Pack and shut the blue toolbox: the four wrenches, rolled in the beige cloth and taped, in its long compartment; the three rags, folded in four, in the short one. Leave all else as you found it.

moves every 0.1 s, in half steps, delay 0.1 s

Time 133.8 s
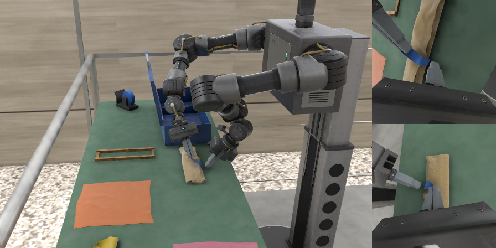C524 R505685578531579447406515468001e499596667 L520694576444581517583553519000e516601533

L485500500e502508468
L485500500e503510466
L487500497e506510467
L491500498e505510472
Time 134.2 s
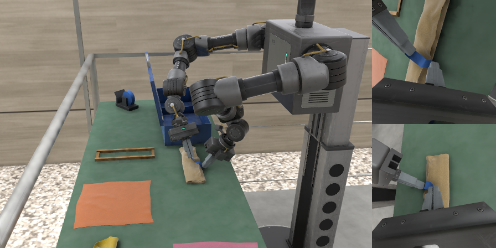C524 R505685578531579447406515468001e499596667 L516694576444581517583553519000e516602527

L494500500e506512478
hold
hold
hold
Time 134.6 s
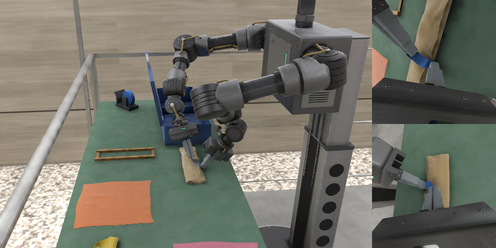C524 R505685578531579447406515468001e499596667 L515694576444581517583553519000e517604522

hold
L500500500
hold
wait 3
R499500498507502496500
